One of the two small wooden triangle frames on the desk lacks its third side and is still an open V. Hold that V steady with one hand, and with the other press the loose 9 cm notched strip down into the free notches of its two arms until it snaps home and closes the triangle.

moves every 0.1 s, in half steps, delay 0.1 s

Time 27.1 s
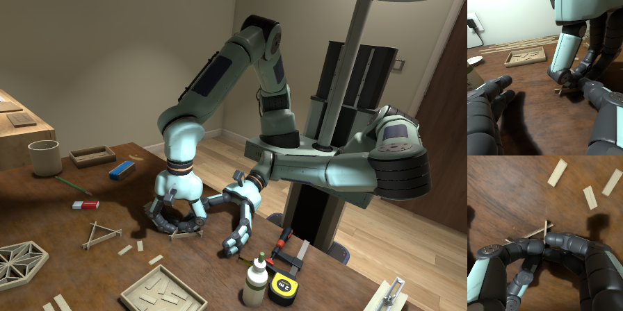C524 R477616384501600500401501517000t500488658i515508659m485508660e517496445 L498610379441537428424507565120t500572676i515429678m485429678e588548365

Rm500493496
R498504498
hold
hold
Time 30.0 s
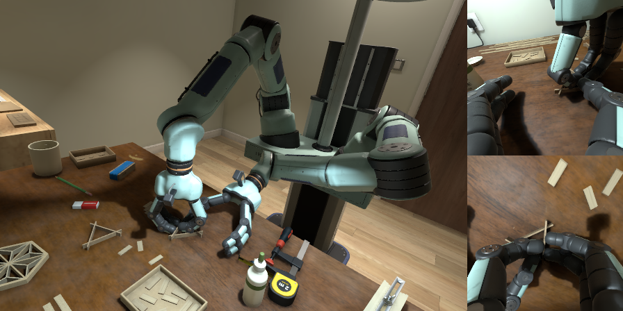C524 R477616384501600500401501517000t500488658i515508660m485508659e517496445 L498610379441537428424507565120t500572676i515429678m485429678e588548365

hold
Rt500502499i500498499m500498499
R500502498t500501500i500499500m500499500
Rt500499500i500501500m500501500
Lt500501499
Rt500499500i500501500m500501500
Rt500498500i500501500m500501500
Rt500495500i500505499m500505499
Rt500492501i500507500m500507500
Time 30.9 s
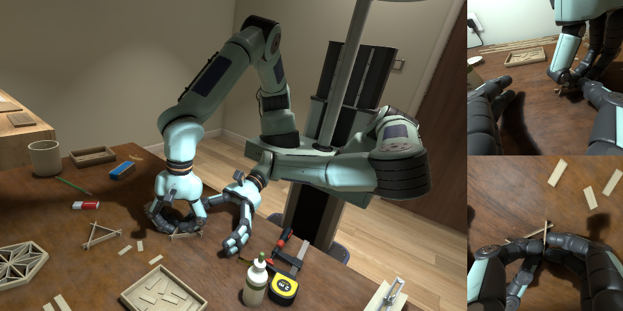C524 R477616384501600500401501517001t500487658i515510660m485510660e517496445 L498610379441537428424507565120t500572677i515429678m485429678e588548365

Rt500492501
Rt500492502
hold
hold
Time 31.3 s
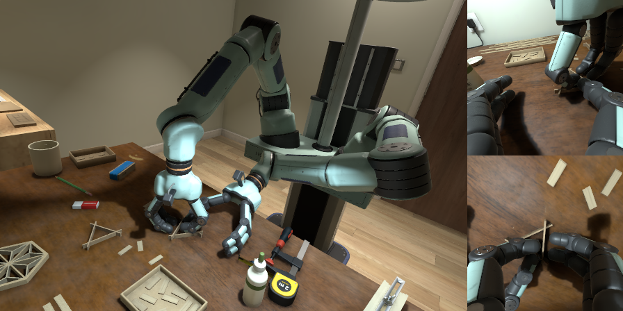C524 R476616384501600500401501517014t500480658i515516660m485516660e517496445 L498610379441537428424507565120t500572676i515429678m485429678e588548365

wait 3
Rt500498502
Rt500499502
R502502500
hold
R502500498t500499501
R500494498500502498500
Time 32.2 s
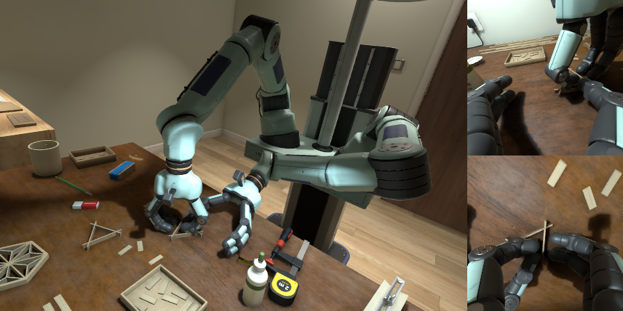C524 R477616384501600500401501516016t500479659i515517660m485517660e516496445 L498610379441537428424507565120t500572676i515429678m485429678e588548365

R500484500499502492500t500500501
R502478500497502490500t500502500 Lt500501500
R512484497t500503499
R520494496500500496500t500503499
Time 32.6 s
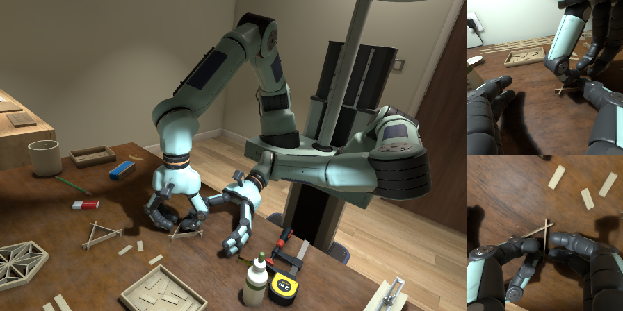C524 R477612384506600499402506518015t500479660i515517660m485517660e514495447 L498610379441537428424507565120t500572676i515429678m485429678e588548365

R514498496t500502499
R502500500 L502508500
Lt500501501
hold
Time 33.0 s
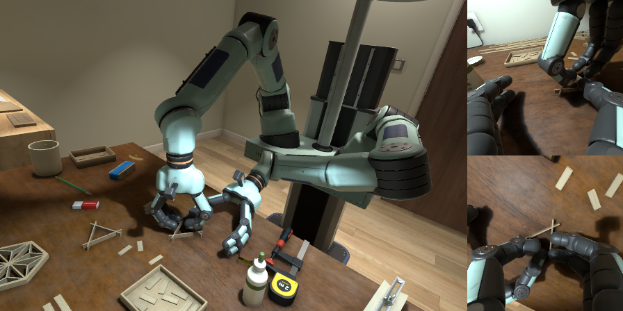C524 R480612384507600499402507518013t500481659i515517660m485517660e515494447 L498610379441537428424507565120t500572676i515429678m485429678e588548365

R500504500
R500512500 Lt500501500
R500518500
R502520502 L502512498
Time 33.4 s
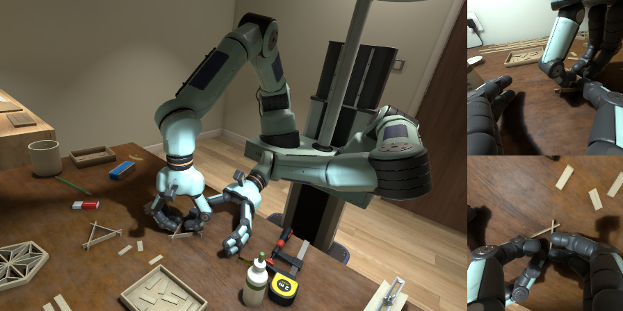C524 R480613384507600499402507518013t500481659i515517660m485517660e515495447 L498610379441537428424507565120t500572677i515429678m485429678e588548364

R506520503 Lt500501499
R510526503 L502514500
R512530503m500502503
R515536504i500503504 L502514500
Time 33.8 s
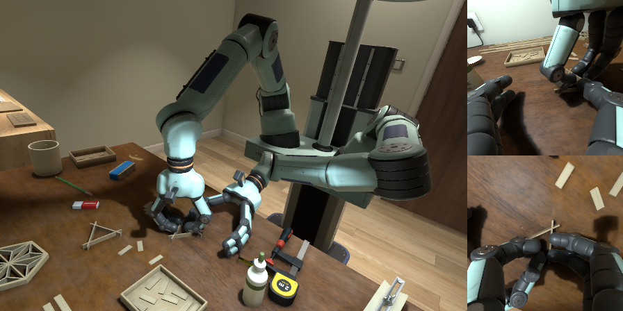C524 R480615384506600498402506518011t500481659i515515657m485515657e515495446 L498610379441537428424506565120t500572677i515429678m485429678e588548364

R517542504m500503505
R519546506i500504506m500504507 Lt500502500
R523548505i500505507m500505508 L502514498
R523548505i500505509m500505509
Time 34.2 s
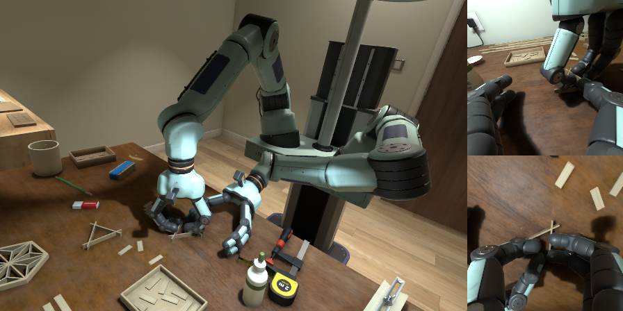C524 R479615384505600498402505517011t500482659i515515655m485515655e515495446 L498610379441536428424506565120t500572677i515429678m485429678e588549365

Ri500506509m500506510
Ri500506510m500506511 Lt500502500
Ri500507511m500507512
Ri500507511m500507512
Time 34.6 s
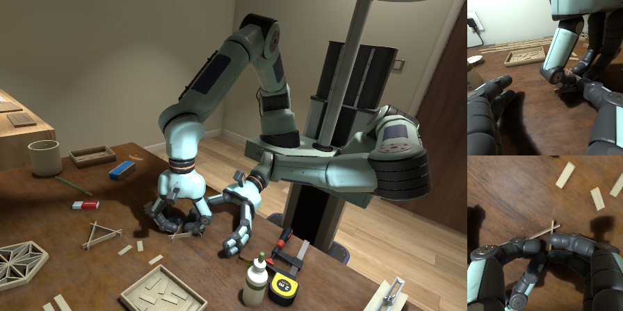C524 R480615384504600498402505517011t500482659i515515656m485515656e516495446 L498610379441536428424506565120t500572677i515429678m485429678e588549364

R519552506i500508511m500508512
R517548506i500508511m500509512
R512534503i500509511m500509512
R506518501i500509511m500510512 L500512498
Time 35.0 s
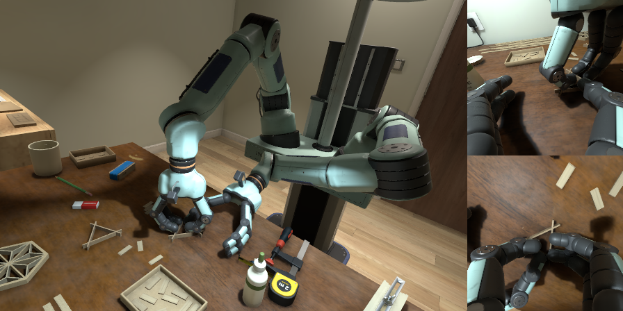C524 R480614384504600498402505517012t500482659i515516659m485516659e516495446 L498610379441536428424506565120t500572677i515429678m485429678e588549364

R498500500 L500510498
R492484499i500509507 L500502500
R490476501m500508505 L500490500
R493464507498502500500i500501498m500501498 L500476502
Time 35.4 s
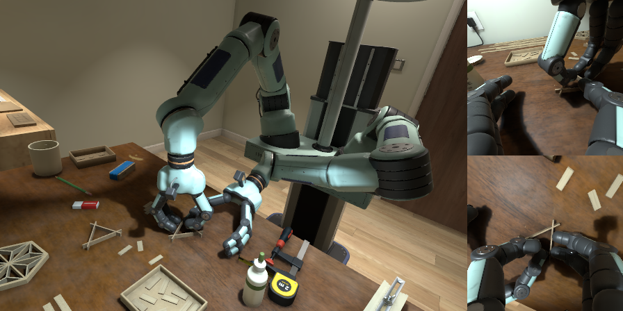C524 R480611383506600499402506517019t500482659i515523668m485523669e516494447 L498610379441537428424506565121t500573677i515429678m485429678e588548364

R496446519491502505500i500494493m500495493 L505470505
R495434529483500508500t500485501i500509494m500508492 L513466506t500499500
R491434541479500511500t500482502i500514497m500514496 L523458505e515474494
R492438549477500513500t500480507i500518504m500517504 L531448502e523464491
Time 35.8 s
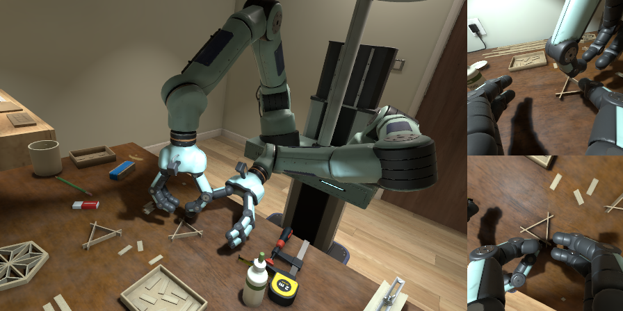C524 R478599388502599490402504518027t500475659i515525662m485525662e517484455 L500603380442538428425508565121t500573677i515429678m485429678e588543364

R493442555475500513500t500487508i500512507m500512508 L536446500t500499500e529460490
R491446560475500513500m500507506 L536444498e535456488
R487452562475500513500 L536448496e533456492
R489458556475500513500t500498502 L534450494e532456494
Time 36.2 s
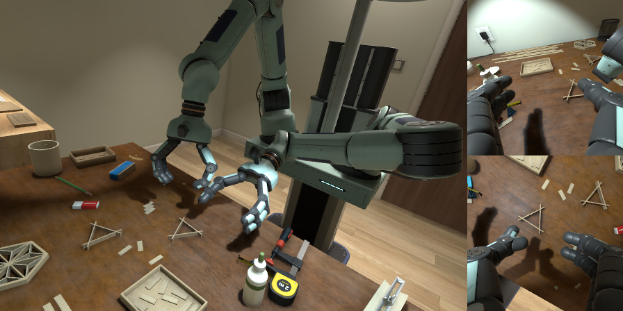C524 R476588398494596474402498518059t500459667i515540668m485540669e519467475 L506593380442538428425508566120t500572677i515429678m485429678e595535362

R492468549475500513500t500499500 L530458494
R495476539477500511500t500500499 L523468493
R495484529483502508500 L517478494
R496490519489502505500 L512486497
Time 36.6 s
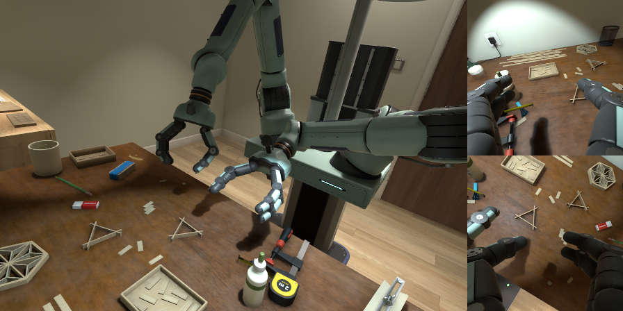C524 R474581408485589457402492519061t500457668i515541669m485540669e517458494 L513584379442538428425508565120t500572677i515429678m485429678e602526361

hold
hold
hold
hold
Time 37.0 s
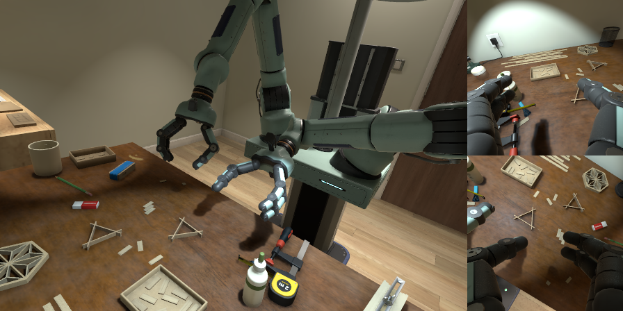C524 R473579410482586453402491520060t500458667i515541669m485540669e516457499 L514582378442538428425509565120t500572677i515429678m485429678e603524361

hold
hold
hold
hold
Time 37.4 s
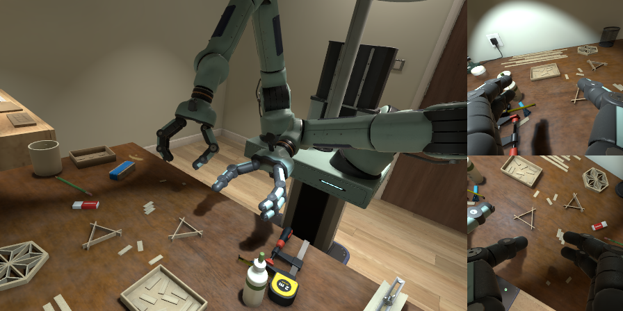C524 R473579410482586453402491520060t500458667i515541669m485540669e516457499 L514582378442538428425509565120t500572677i515429678m485429678e603524361

hold
hold
hold
hold
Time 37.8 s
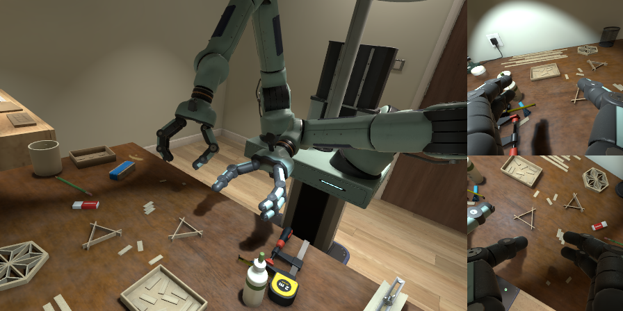C524 R473579410482586453402491520060t500458667i515541669m485540669e516457499 L514582378442538428425509565120t500572677i515429678m485429678e603524361

done
